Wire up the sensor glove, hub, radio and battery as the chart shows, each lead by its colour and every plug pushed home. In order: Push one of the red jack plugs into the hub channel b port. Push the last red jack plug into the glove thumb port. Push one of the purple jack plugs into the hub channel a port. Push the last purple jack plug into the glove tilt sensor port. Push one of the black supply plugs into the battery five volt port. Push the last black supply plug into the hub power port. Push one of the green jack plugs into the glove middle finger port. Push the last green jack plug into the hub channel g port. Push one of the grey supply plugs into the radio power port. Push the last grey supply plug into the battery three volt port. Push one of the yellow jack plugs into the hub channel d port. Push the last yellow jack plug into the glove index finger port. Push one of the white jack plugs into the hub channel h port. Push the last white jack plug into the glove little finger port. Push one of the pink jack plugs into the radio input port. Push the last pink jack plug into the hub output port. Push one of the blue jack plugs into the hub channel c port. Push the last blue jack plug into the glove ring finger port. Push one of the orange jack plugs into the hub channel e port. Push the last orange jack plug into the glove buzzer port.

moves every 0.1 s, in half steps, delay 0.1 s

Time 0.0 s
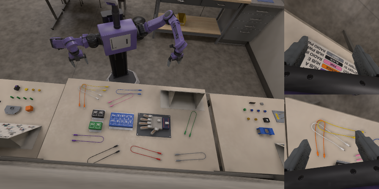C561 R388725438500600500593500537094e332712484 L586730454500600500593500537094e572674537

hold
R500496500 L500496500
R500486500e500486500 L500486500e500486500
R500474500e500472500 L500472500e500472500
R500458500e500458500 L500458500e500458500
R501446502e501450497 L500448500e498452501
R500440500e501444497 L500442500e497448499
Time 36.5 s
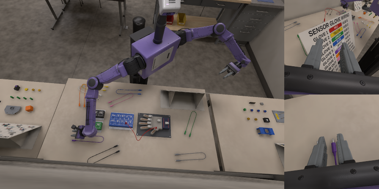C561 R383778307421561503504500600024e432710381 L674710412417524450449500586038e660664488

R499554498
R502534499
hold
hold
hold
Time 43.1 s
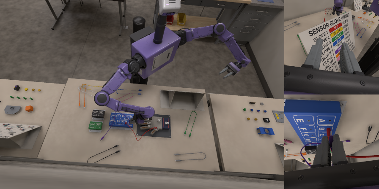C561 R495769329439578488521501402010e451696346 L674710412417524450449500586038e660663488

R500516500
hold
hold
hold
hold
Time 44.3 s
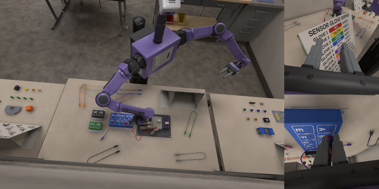C561 R495772330439579487521500402010e452697346 L674710412417524450449500586038e660663488

R500510500
R500510500
hold
hold
R500502500
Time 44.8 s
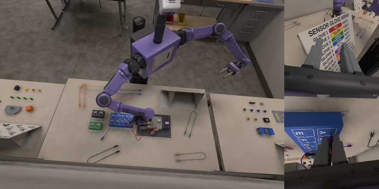C561 R495774330439578487521500402010e452698346 L674710412417524450449500586038e660663488

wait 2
R500510500
R500520500
R500526500
R500524500
R500522500
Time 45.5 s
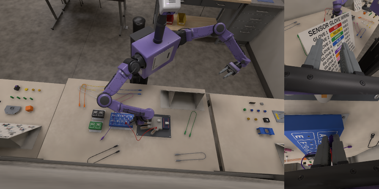C561 R495777330439578486521499402010e453700346 L674710412417524450449500586038e660663488

hold
hold
hold
R500504500
R500498500
R500496500
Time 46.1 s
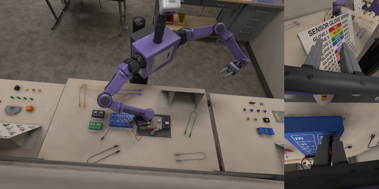C561 R495777329439578487521499402010e453700346 L674710412417524450449500586038e660663488

hold
hold
hold
R501498502500500500510
R501498502500500500509
hold
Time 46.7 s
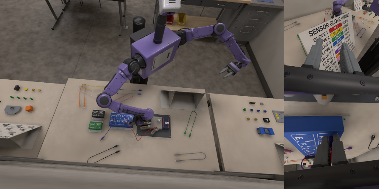C561 R495777329440579487521500402010e452699346 L674709412417524450449500586038e660663488

hold
hold
hold
R502498499
R504494500
R512484501
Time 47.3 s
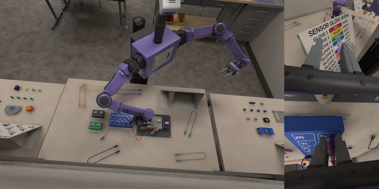C561 R496776330440579487521500402019e453699346 L674710412417524450449500586038e660663488

R522466505
R535448509501502497500
R545432513504512480500
R550422513510526463508
R542410510504540454500
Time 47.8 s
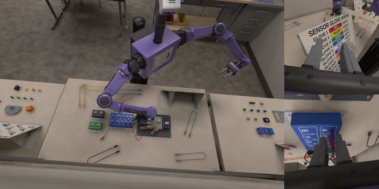C561 R504764332448585493514500401027e452695345 L674710412417524450449500586038e660663488

R527402506495552456506
R501400497484566465500
R477408488476576476503
R445430476467580486500e445412562
R419452466463580495500
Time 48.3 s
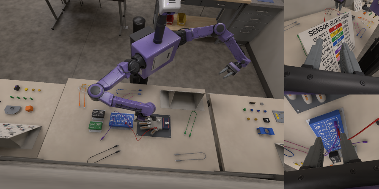C561 R504744331469595501470491405036e440675354 L674710412417524450449500586038e660663488

R393476456459578501500
R379490451455574507500
R373496448450570511500
R372496446447566513500e480458562
R374500445440560514500
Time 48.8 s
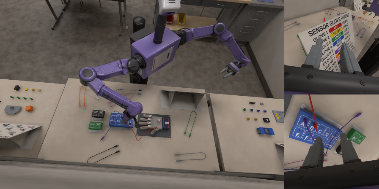C561 R476740319462591484422459453036e431663371 L674710412417524450449500586038e660664488

R376508449437556511500
R386524451433552508500
R396542455431548503500
R411564459430544496500e495516502
R422582463431540487500e498526490
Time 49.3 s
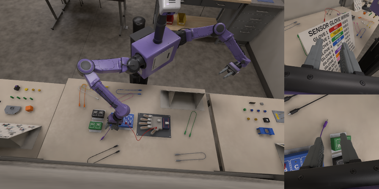C561 R453745309448577463416447508036e428662379 L674710412417524450449500586038e660664488

R434598466431538479500e499538478
R445604470434536471500e499546474
R456602476441534463500e504548470
R468592482450528461500
R480570489464520468500
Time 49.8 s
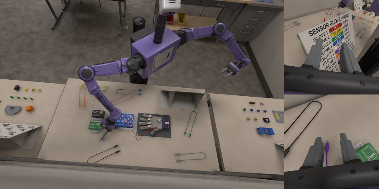C561 R438769302448563442419486557036e428671374 L674710412417524450449500586038e660663488

R490546493478514479500
R497522497489506490500
hold
R500502500
R500500500500500500500
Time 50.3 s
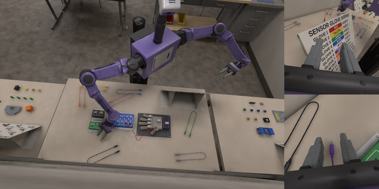C561 R437775301451562439422500562036e429674372 L674710412417524450449500586038e660663488

hold
R500502500500500500497
R502504499504502498500
R502508499506502495496
R505514498509504491500
R505524498514504487496
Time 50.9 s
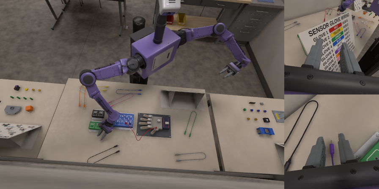C561 R437776301451564441423500563029e429674371 L674710412417524450449500586038e660663488

R507530497516504486500
R507536497516504486500
R505534498511504491500
R502532499508502494500
R502522499
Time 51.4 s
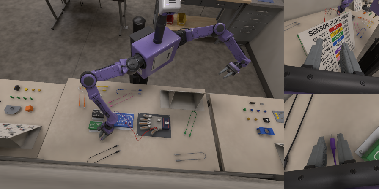C561 R438783300456574450425500566025e430677368 L674710412417524450449500586038e660663488

R500516500
hold
hold
hold
R500500500500500500475
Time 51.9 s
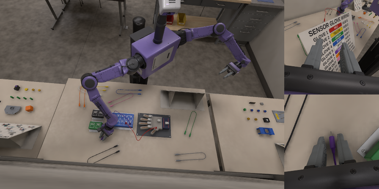C561 R439786300456575450425500566025e431678367 L674710412417524450449500586038e660663488

hold
hold
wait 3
R500490500
R501478502
R506456504504500498500
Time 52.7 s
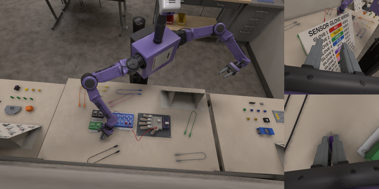C561 R438785300456575451425500566010e431677368 L674710412417524450449500586038e660663488

R514434507508500499500
R528412509515498500500e484464542
R543396513523494498500e487458543
R557388518531492497500
R567386522537492494500
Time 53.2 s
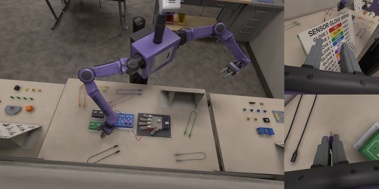C561 R444767302458581458423493564010e427669378 L674710412417524450449500586038e660663488

R577390524541490494500
R585398527541488493500
R595416531541488493500
R607436533540488491500e521500449
R619462536542488490500
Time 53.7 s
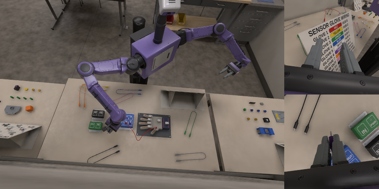C561 R463744308465592481417480553010e428667376 L674710412417524450449500586038e660663488

R632480539541488488500
R639492540540488486500
R642498543539488485500
R644502542539488485500
R645502544538488483500
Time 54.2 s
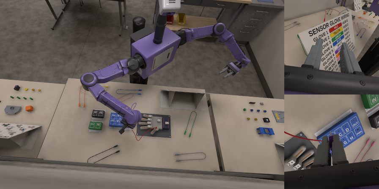C561 R496740318476597510410474535010e438676356 L674710412417524450449500586038e660663488

R644500542536488482500
R644498542536488482500
R644498542535488480500e591556435
R644500542534488478500e593556445
R637508541533488476500e592554456
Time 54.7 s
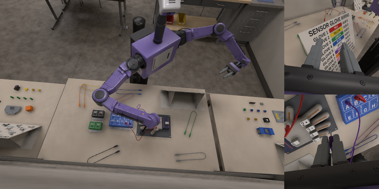C561 R526740327486593533404479521010e458689340 L674710412417524450449500586038e660664488

R625518538533490476500e587554469
R604542532531490475500
R581564525529492476500
R554586517525494478500
R534594511520496482500
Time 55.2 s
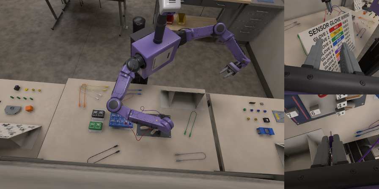C561 R552750335499583556400494507010e475701335 L674710412417524450449500586038e660663488

R516590506512498488500
R508576503506498493500
R501554502
R500534500499500498500
R500516500
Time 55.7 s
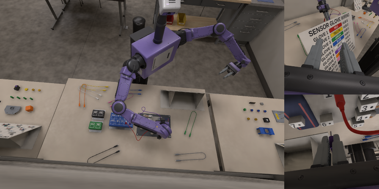C561 R554765336503579562400499505010e478707337 L674710412417524450449500586038e660663488

hold
hold
hold
R497506499
R497510499
R498514501
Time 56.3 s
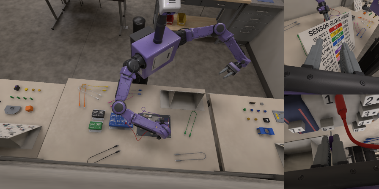C561 R554767336503579561400500506010e478708337 L674710412417524450449500586038e660663488

R500512500
R500510500
R500508500
R500508500
hold
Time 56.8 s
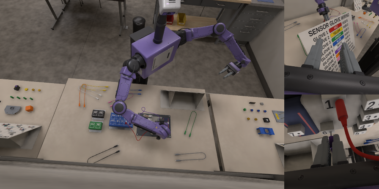C561 R554769336503579562400500506010e478709337 L674710412417524450449500586038e660663488

hold
hold
hold
R499510498
R500520500
R500526500
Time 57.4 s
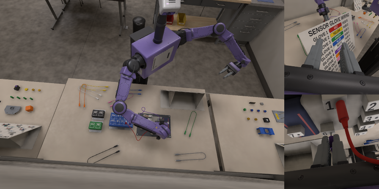C561 R554770336503579562400500506010e479709337 L674710412417524450449500586038e660663488

R500526500
hold
R500518500
hold
hold
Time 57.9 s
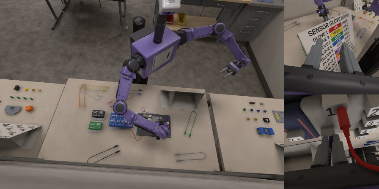C561 R554772336503578562400500506010e479710338 L674709412417524450449500586038e660663488

R500506500e495508504
R500498500
hold
R500496500
hold
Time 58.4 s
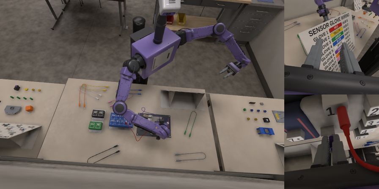C561 R554772336503579561400500506010e479711338 L674710412417524450449500586038e660664488

hold
R500498500
R500500500502500499510
R500500500502500499509
hold
hold
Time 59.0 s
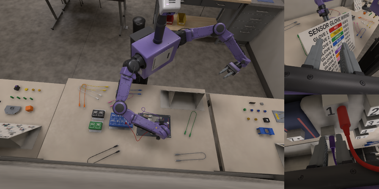C561 R554772336504579562400500506019e479711338 L674710412417524450449500586038e660663488

R499500498
R499494494
R499482487
R498464477
R498448466500500500503
R496428458498498496500
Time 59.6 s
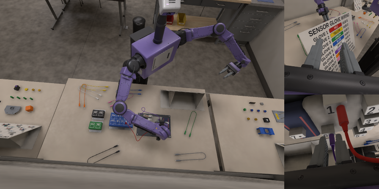C561 R554768333503579562400500506020e479708337 L674710412417524450449500586038e660664488

R495416454497496493506
R487406456494490483500
R476406461492482473506
R455414463487474462500
R434430462483468453500
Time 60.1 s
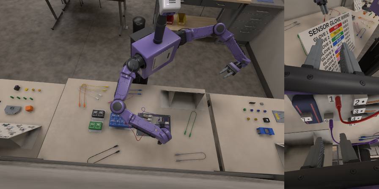C561 R551748324509580559401513498034e473698335 L674710412417524450449500586038e660664488

R409452458479464448500
R391472453476462447500
R376488449472462449500
R370496445471462450500
R367498444466462449500
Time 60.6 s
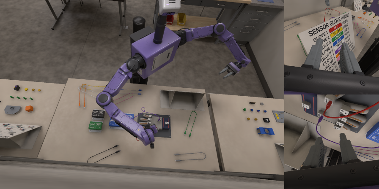C561 R528739313527583548419547465034e450686345 L674710412417524450449500586038e660664488

R365500445465460452500
R365500445462460454500
R367504444460460455500e466456542
R372514446456462456500
R380528449455462459500
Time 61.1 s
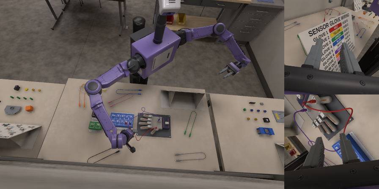C561 R498740300546581535456556429034e439675356 L674710412417524450449500586038e660664488

R395554453452464462500
R409580458450464463500
R424606464448464467500
R436620470446466467500
R449618475448470473500
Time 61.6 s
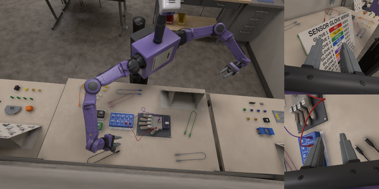C561 R475755290562575521494531405034e440680354 L674710412417524450449500586038e660664488

R460606481453474478500
R474578486464480483500
R486554493475488489500
R497528497487494495500
R500512500
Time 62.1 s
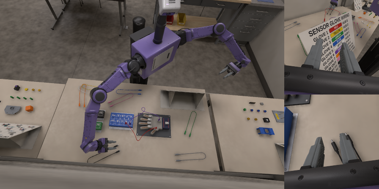C561 R468775286571569510513501401034e446691349 L674710412417524450449500586038e660664488

hold
hold
R500500500
R500504500500500500491
R499526503501502502500
